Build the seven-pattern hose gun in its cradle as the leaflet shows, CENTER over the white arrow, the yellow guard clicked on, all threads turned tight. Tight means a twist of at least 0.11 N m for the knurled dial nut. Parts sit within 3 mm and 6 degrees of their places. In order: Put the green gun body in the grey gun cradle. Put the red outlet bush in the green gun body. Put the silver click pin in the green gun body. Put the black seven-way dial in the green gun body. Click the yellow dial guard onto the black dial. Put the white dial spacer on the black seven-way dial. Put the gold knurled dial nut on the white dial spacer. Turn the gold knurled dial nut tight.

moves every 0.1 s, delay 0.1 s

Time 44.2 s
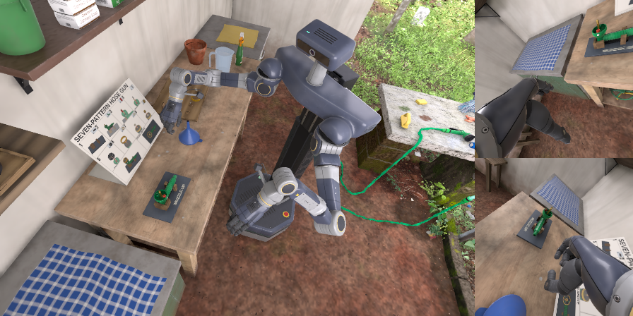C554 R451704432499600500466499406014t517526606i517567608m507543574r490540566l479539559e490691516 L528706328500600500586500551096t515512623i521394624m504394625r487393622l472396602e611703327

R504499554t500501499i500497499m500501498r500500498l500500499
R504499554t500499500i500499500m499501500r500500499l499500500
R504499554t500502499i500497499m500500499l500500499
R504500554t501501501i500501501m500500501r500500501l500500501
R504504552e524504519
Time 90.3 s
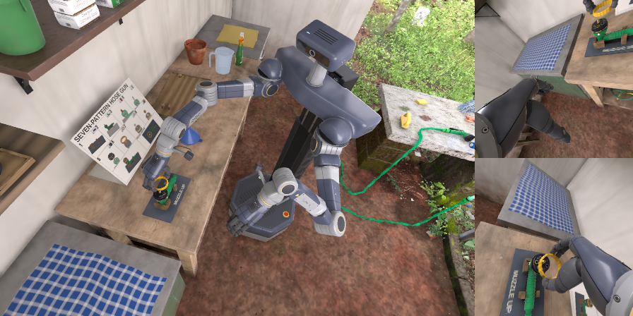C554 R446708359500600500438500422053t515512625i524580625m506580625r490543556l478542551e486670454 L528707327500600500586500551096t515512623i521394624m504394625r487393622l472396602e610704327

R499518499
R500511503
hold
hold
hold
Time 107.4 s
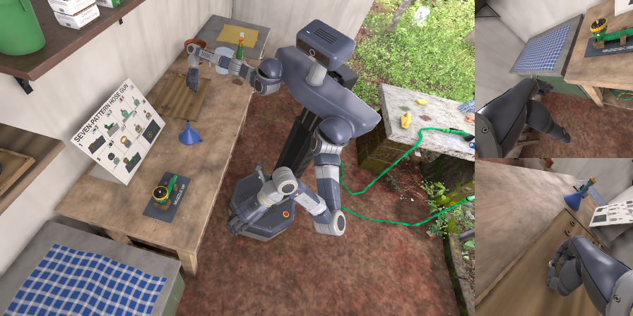C554 R458746556500600500501500400005t518532606i518560608m506544570r490540562l479540556e520692548 L528706328500600500586500551096t515512623i521394624m504394625r487393622l472396602e610704327

R501488499m500500497r500501497l500500498
R501477497
R500472487500501501500m500500497l500501498
R499473475500503500500e513501505
R497475462500504500500r499501499l500501499e513504504
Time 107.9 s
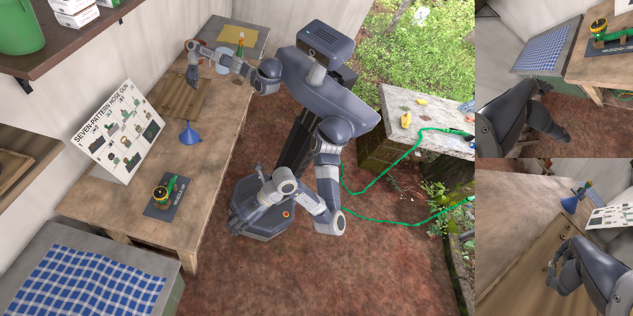C554 R458736552500600500499500400005t518532607i518560608m506544565r490541558l479540553e524691550 L528706328500600500586500551096t515512623i521394624m504394625r487393622l472396602e610704327

R496477454500504500500
R496478452500505500500
R495478451499505500500
R495477452499505500500e498503498
R495478452499505500500e495500498
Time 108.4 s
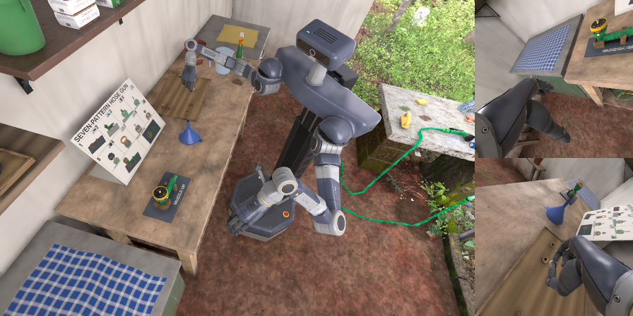C554 R456724526500600501491501400005t518532607i518560608m506544565r490541558l478541552e527694550 L528707328500600500586500551096t515512623i521394624m504394625r487393622l472396602e610704327

R496478451499505500500e491501496
R496478451499505500500e488498496
R496478452500505500500
R495478452500505500500
R495479452499505501500
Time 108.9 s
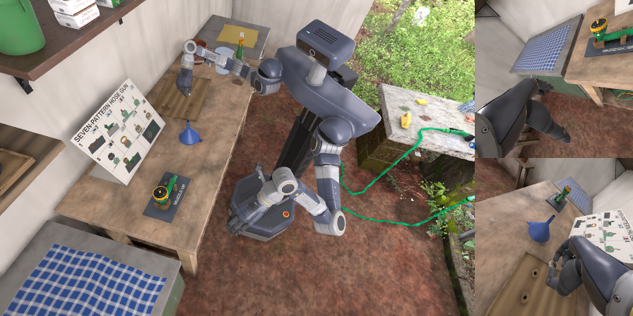C554 R454713502500600501482501402005t518532607i518560608m506544565r490541558l478541552e522693548 L528706328500600500586500551096t515512623i521394624m504394625r487393622l472396602e610704327

R496481451499505501500e479491491
R496485450500505500500e478489490
R495490450500505500500e476491487
R495495449499505500500e475494484
R495498448499505500500e474494481
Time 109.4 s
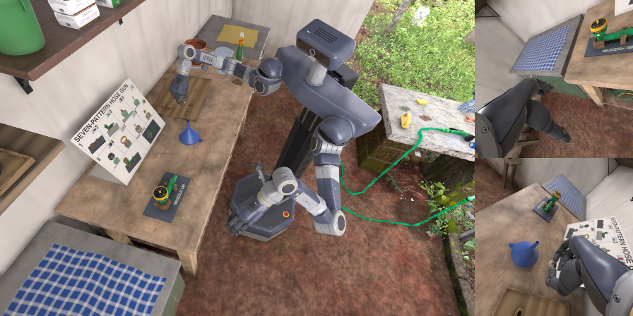C554 R452704474500600501473501404005t518532607i518560608m506544565r490541558l478541552e510688542 L528706328500600500586500551096t515512623i521394624m504394625r487393622l472396602e610703327

R495499447500505501500e474493479
R495499447500505501500e474492477
R495500448499505500500e474491474
R495500448499505500500
R495500448500505501500
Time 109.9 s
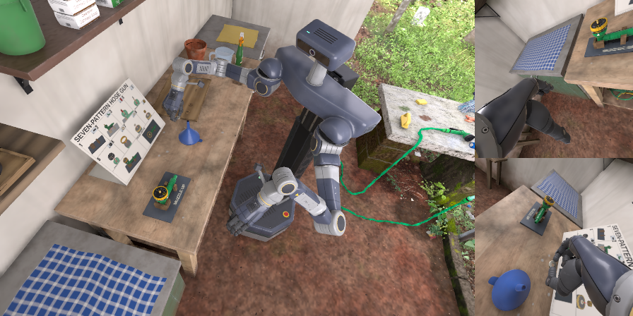C554 R450704444501600500464501407005t518532607i518560608m506544565r490541558l478541552e495683529 L528707328500600500586500551096t515512623i521394624m504394625r487393622l472396602e610704327

R495501448500505501500
R495501448499505501500
R495501448499505501500e481490460
R495501448500505501500e483488457
R494501448500505501500e486489455
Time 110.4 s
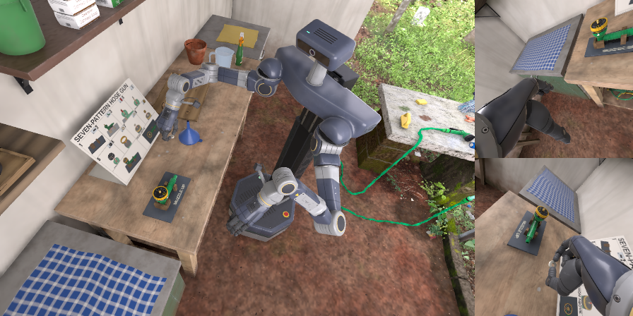C554 R448705415500600500455500411005t518532607i518560608m506544565r490541558l478541552e484678508 L528707328500600500586500551096t515512623i521394624m504394625r487393622l472396602e611703327

R494502448499505500500e489491452
R495501448499505500500
R495501449500506501500
R494501449500505501500
R494502448500505501500
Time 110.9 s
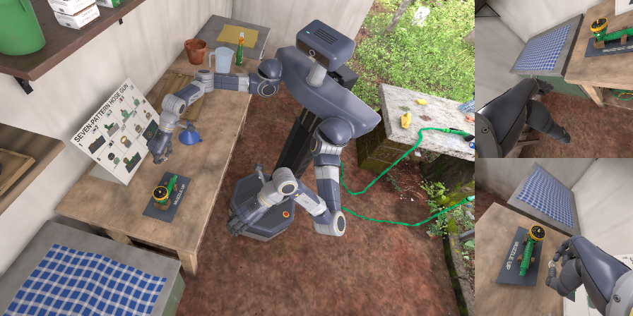C554 R445706385501600500446501416005t518532607i518560608m506544565r490541558l478541552e480673480 L528707328500600500586500551096t515512623i521394624m504394625r487393622l472396602e610704327

R494502450500505501500e511490445
R495505457499504501500
R496510468499504501500
R498515483
R499517496
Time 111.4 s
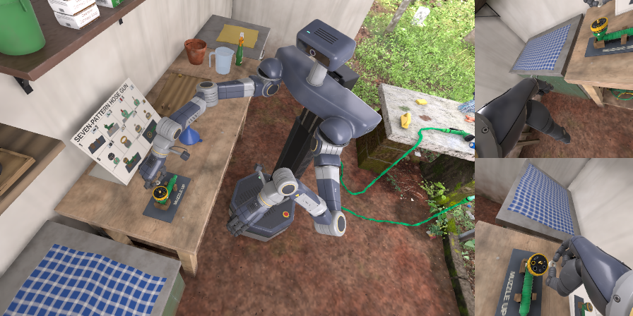C554 R443709359500600500440501420005t518532607i518560608m506544565r490541558l478541552e486670453 L528707327500600500586500551096t515512623i521394624m504394625r487393622l472396602e611703327

R499511503
R500503503
hold
hold
hold
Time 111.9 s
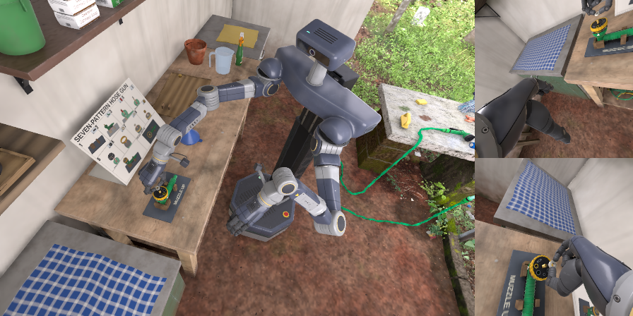C554 R443714357500600500439500421005t518532607i518560608m506544565r490541558l478541552e487672452 L528707328500600500586500551096t515512623i521394624m504394625r487393622l472396602e611703327

hold
R500499503
R500499504
hold
R501500503
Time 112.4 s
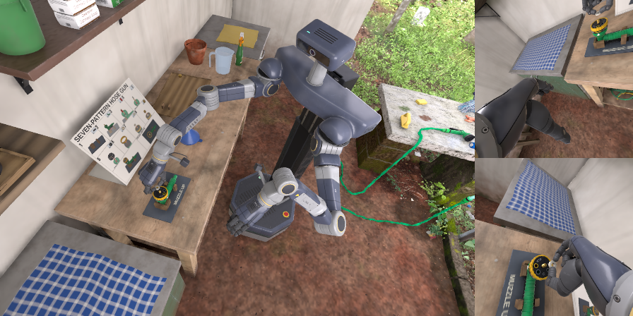C554 R443714358500600500439500421005t518532607i518560608m506544565r490541558l478541552e487672452 L528707327500600500586500551096t515512623i521394624m504394625r487393622l472396602e611703327

hold
hold
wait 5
R504503498
R507506496
R505507498
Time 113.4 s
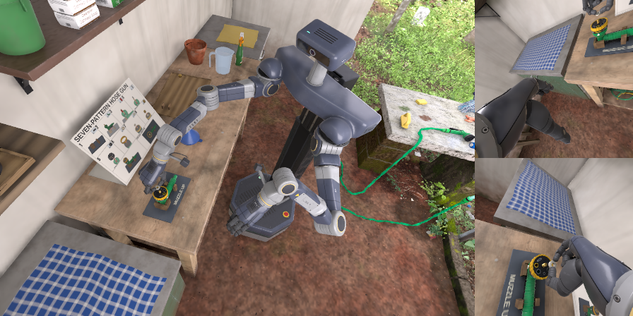C554 R443714358500600500439500421005t518532607i518560608m506544565r490541558l478541552e487673452 L528707328500600500586500551096t515512623i521394624m504394625r487393622l472396602e611703327

R502505500
R501504501
R501503502
R501502502
R500502502
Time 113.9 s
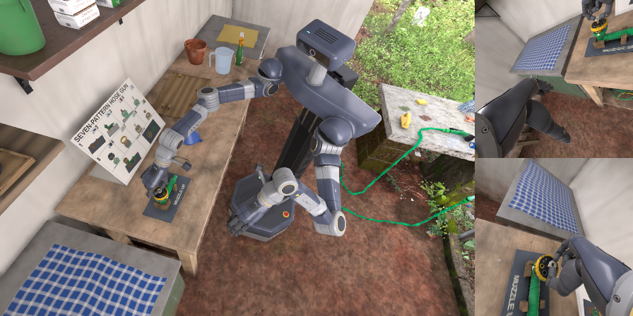C554 R445718357500600500439500421005t518532607i518560608m506544565r490541558l478541552e487674451 L528707327500600500586500551096t515512623i521394624m504394625r487393622l472396602e611703327

hold
hold
hold
R501501502
R501503502
R501505502
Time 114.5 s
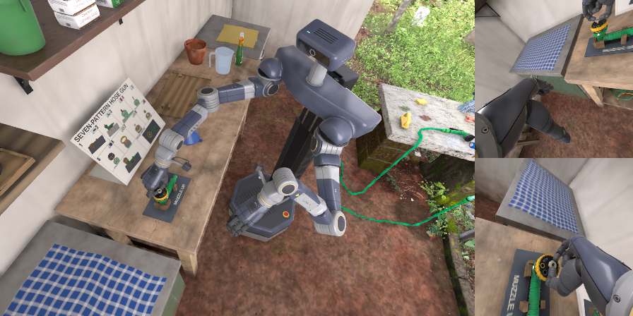C554 R445719357500600500439500421005t518532607i518560608m506544565r490541558l478541552e487675452 L528707327500600500586500551096t515512623i521394624m504394625r487393622l472396602e611703327

R501504501i500497499r500501500
R501502501t500501500i500499500
Rt500499500i500501500r500499500
Rt500497500i500502499r500499500
Rt500496501i500504500
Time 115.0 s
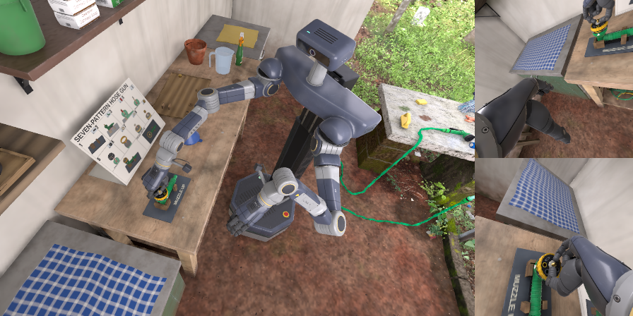C554 R445721357500600500439500421005t518532607i518560608m506544565r490542558l478541552e487676452 L528707327500600500586500551096t515512623i521394624m504394625r487393622l472396602e611703327

Rt499494500i499508500m500499504r500500503l501498502
Rt499496500m500500506r500500504l501498503
Rm500500506l500499505
R501498502m500500505r500500502l500500504
R501492502r500500502
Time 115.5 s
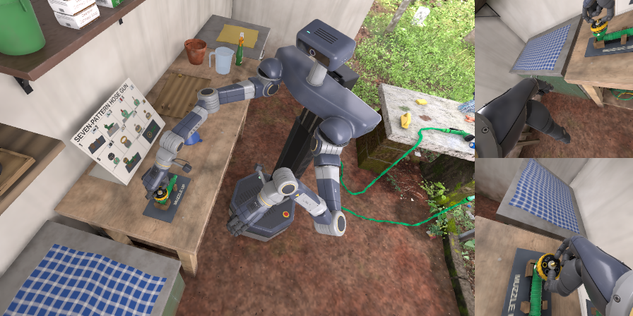C554 R445721357500600500439500421016t517525607i517568608m506544570r490541561l479539556e487676452 L528707327500600500586500551096t515512623i521394624m504394625r487393622l472396602e611703327

R500484502m500500502r500500502l500500502
R501476502r500500502
R501472501m500500501r500500502e501483496
R501476501l501500501
R501483502
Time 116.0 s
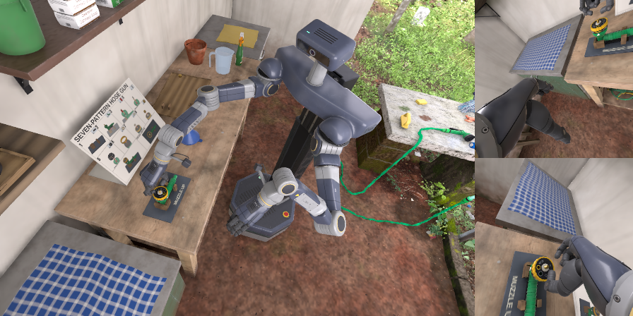C554 R445711357500600500439500421016t517525607i517569608m506543574r490541564l478539559e487671451 L528707327500600500586500551096t515512623i521394624m504394625r487393622l472396602e611704327

R501492502r500499501
hold
hold
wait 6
Rt501498503i500503505m500500503
Rt501490512i500514514m499503520
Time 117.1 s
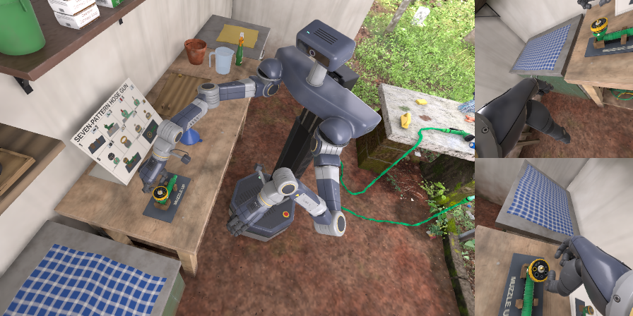C554 R444707357500600500439500421016t517525607i517569608m506543574r490540566l479539560e487668451 L528707327500600500586500551096t515512623i521394624m504394625r487393622l472396602e611704327

Rt501477517i501527516m498524541
Rt499471512i504530509m499547543
Rt498476504i505517502m501550527
Rt498487499i506508499m502539508
Rt498494498
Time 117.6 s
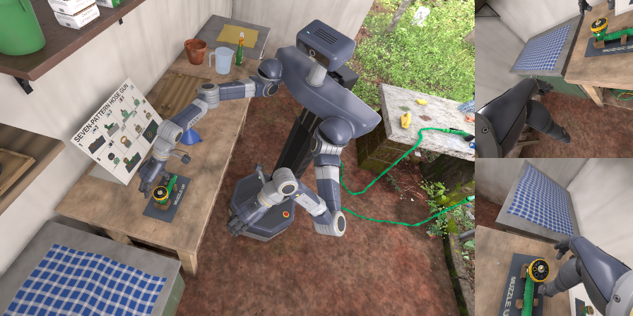C554 R445707357500600500439500421086t517494624i520604625m505586625r490540566l479539560e487668451 L528707327500600500586500551096t515512623i521394624m504394625r487393622l472396602e611704327

Rt499497499
Rm500503500
hold
R501499507500501500500t500513502i500492501m500492500
R500498518500502500500t500517502i500488501m500488500
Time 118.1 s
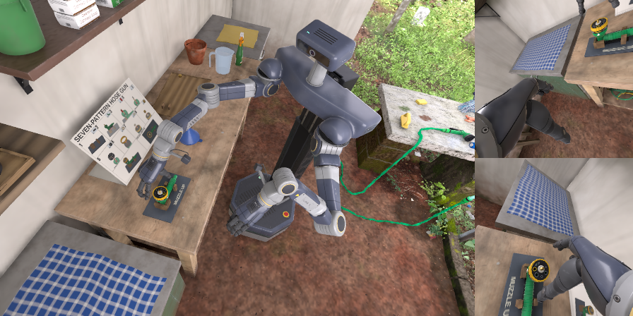C554 R445707357500600500439500421096t515488623i524604625m506606625r490540566l479539560e487668451 L528707327500600500586500551096t515512623i521394624m504394625r487393622l472396602e611704327

R499498533500504500500t500514501m500488500
R499498546500506500500t500510499i500495498m500488500
R499498554500508500500t500510500i500493499m500488500e489503551
R499498556500508499500t500513500i500490500m500488500e493501552
R499498556500508499500t500511500i500488500m500488500e497502550
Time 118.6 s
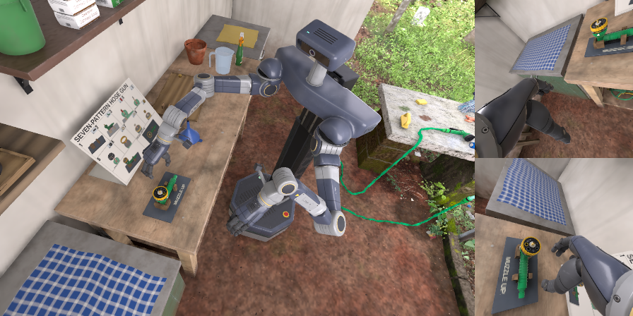C554 R443706378499600500431499428060t515511625i524587626m506585625r490540566l479539560e481670470 L528706328500600500586500551096t515512623i521394624m504394625r487393622l472396602e611704327

R499498556501508499500t500503500i500489500m500493500e500502546
R499498555501508499500t500502500i500495500m500495500e504503545
R499498555500508500500t500502500i500496500m500497500e507504545
R499498556500508500500t500503499r500500499l500500499e510504544
R499498556501507499500t500502500i500498500r500501500e513503543
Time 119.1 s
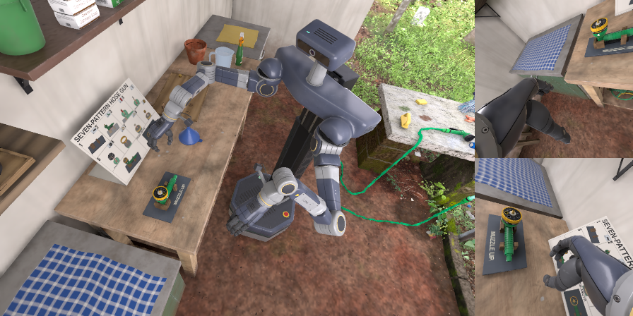C554 R441705409499600499420499439040t515519625i524575626m506574625r490540566l479539560e481671498 L528707328500600500586500551096t515512623i521394624m504394625r487393622l472396602e611703327

R499497555501507499500r500500501e515502540
R499498555500508499500r500500501e517504537
R499498555500508500500l500500501e520504537
R499498555501508500500e521503534
R499498554501508500500e523505532
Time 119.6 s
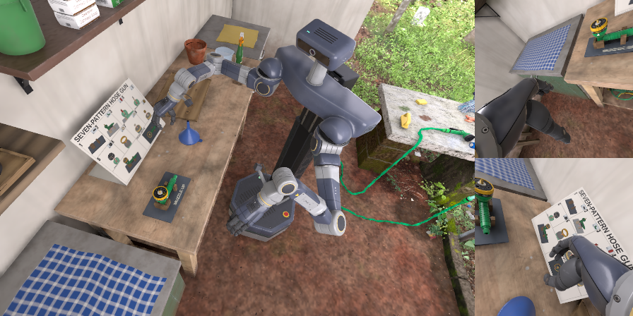C554 R439704439499600500412499452038t515520625i524574626m506574625r490540566l478539560e489674521 L528707328500600500586500551096t515512623i521394624m504394625r487393622l472396602e611703327

R499497554500507500500e525505530
R499500554500507499500e526504528
R499505554500508499500e526506524
R499507554500508500500e528508523
R499509553500508500500e528511520
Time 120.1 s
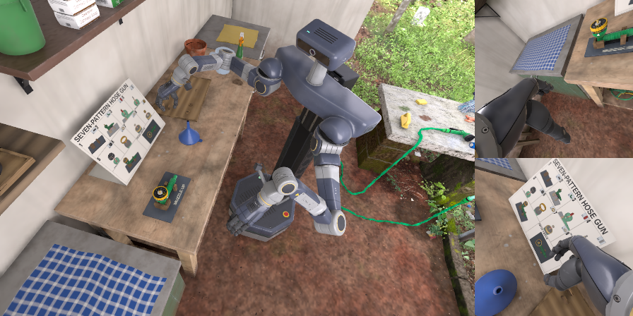C554 R436705469500600500406500466038t515520625i524574626m506574625r490540566l478539560e503677539 L528706328500600500586500551096t515512623i521394624m504394625r487393622l472396602e611703327

R499511553501508500500e527511517
R499511553501508500500e527509515
R500511553500508500500e525509512
R499511553500508500500e523508510
R499511553500508500500e521507508
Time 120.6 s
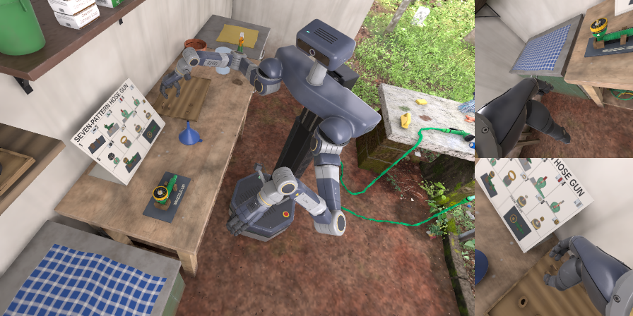C554 R434712499500600500402500480038t515520625i524574626m506574625r490540566l478539560e519683549 L528707328500600500586500551096t515512623i521394624m504394625r487393622l472396602e610704327

R499510553500508500500e519508506
R500511553501507500500e517506505
R500511553501507500500e515505504
R499511553500508501500e513504503
R499511553500508501500
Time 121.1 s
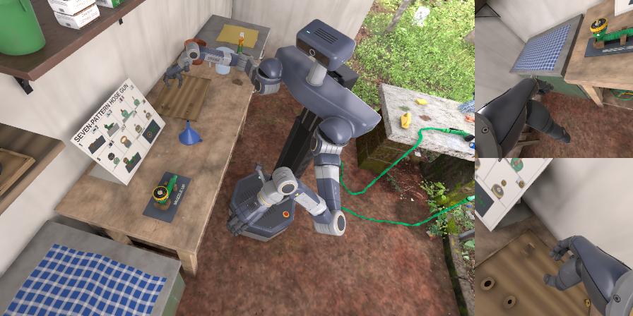C554 R432718529500600500400500495038t515520625i524574626m506574625r490540566l478539560e529686553 L528706328500600500586500551096t515512623i521394624m504394625r487393622l472396602e610704327

R500511552501508500500
R499510552501508500500
R499510552500508500500
R499510552500508501500e497498500
R500511553501508501500e494496500
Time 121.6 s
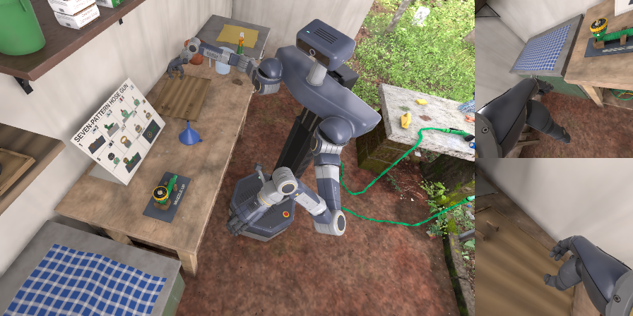C554 R429725561500600499401500512038t515520625i524574626m506574625r490540566l478539560e532688553 L528707328500600500586500551096t515512623i521394624m504394625r487393622l472396602e610704327

R500510553501508500500e489498497
R499510552500508500500e485496495
R499510551501508501500e480494495
R499511541501506501500e480494494
R500514523501503500500
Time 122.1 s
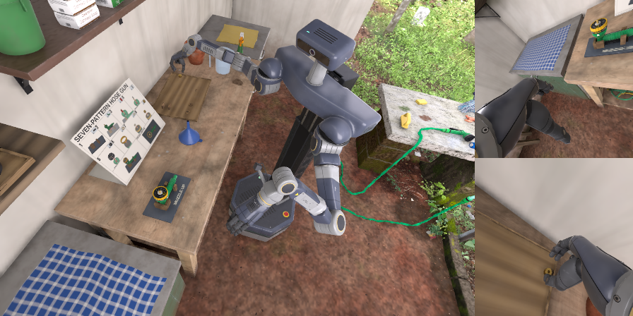C554 R428731587500600499403500525038t515520625i524574626m506574625r490540566l478539560e525686552 L528706328500600500586500551096t515512623i521394624m504394625r487393622l472396602e610704327

R501512509501502500500
R501506501
hold
hold
hold
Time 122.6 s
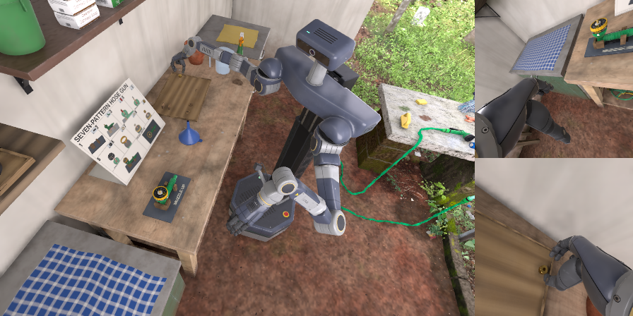C554 R427736591500600500404500527038t515520625i524574626m506574625r490540566l478539560e521686550 L528706328500600500586500551096t515512623i521394624m504394625r487393622l472396602e610704327

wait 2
R501498498
hold
R502499498
R502499499
hold
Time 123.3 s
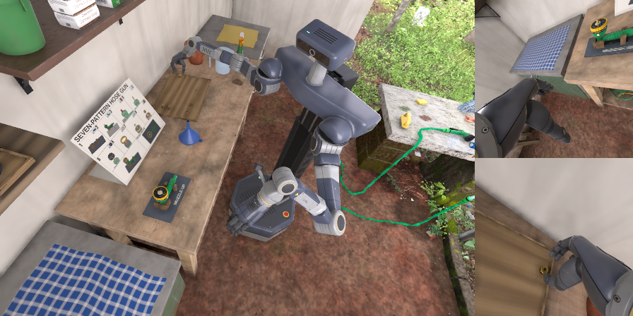C554 R427736590500600500404500527038t515520625i524574626m506574625r490540566l478539560e522687550 L528706328500600500586500551096t515512623i521394624m504394625r487393622l472396602e610704327

hold
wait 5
R501507499
R501515498
R501517498
R501514500
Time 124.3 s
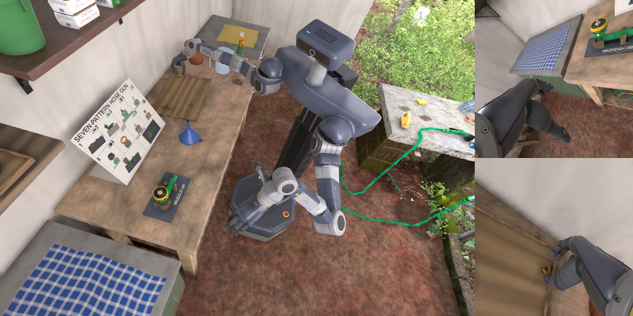C554 R427739590500600500404500527038t515520625i524574626m506574625r490540566l478539560e522688549 L528706328500600500586500551096t515512623i521394624m504394625r487393622l472396602e610704327

R501507500
hold
hold
Rt500505500i500495500m500496500
R502499500i500494500m500495500
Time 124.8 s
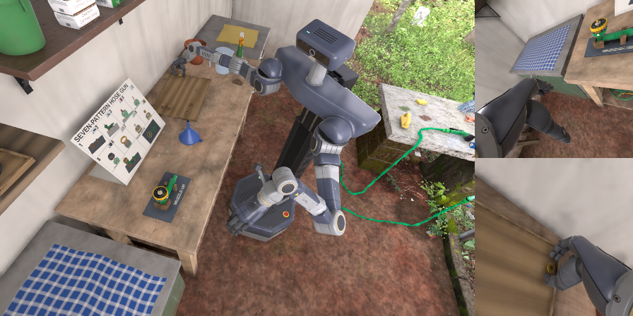C554 R427743590500600500404500527038t515521625i524573626m506573625r490540566l478539560e521690548 L528706328500600500586500551096t515512623i521394624m504394625r487393622l472396602e610704327

Rt500505500i500494500m500495500
Rt500505500i500494500m500495500
Rt500505500i500494500m500495500
Rt500505500i500494500m500495500
Rt500505500i500494500m500495500
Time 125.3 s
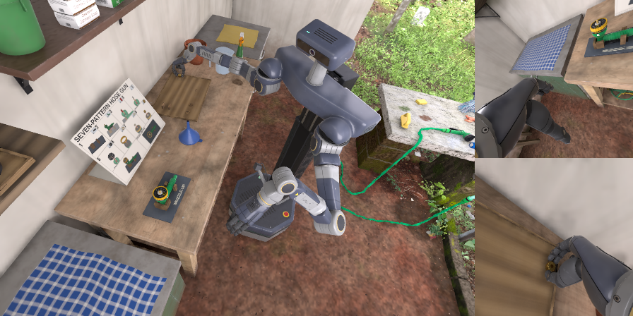C554 R427743590500600500404500527018t515530625i524562626m506564625r490540566l478539560e521690549 L528706328500600500586500551096t515512623i521394624m504394625r487393622l472396602e610704327

Rt500505500i500494500m500495500
Rt500500499i500499500m500495500
Rt500505499i499496499m500498499
Rt501511497i499494498m500497498r500500498l501500498
Rt501515496i499493498m500496498r500500497l501500497
